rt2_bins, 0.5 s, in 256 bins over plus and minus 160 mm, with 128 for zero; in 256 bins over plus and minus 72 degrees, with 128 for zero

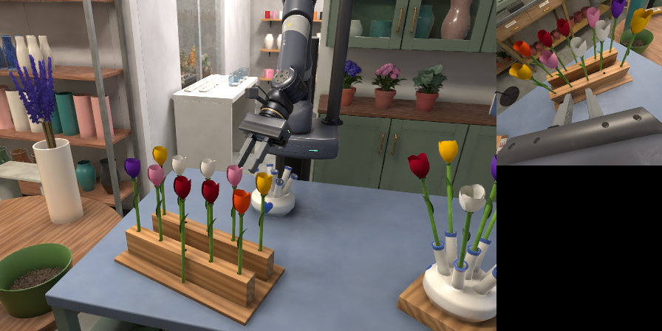R 678 -58 200, 67 -32 -67, -44 -90 -1, 26. Base. Camera 1380 83 516, -90 -18 -41, -20 98 2

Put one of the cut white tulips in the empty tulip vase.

0 142 111 120 128 128 128 194 128 128 128
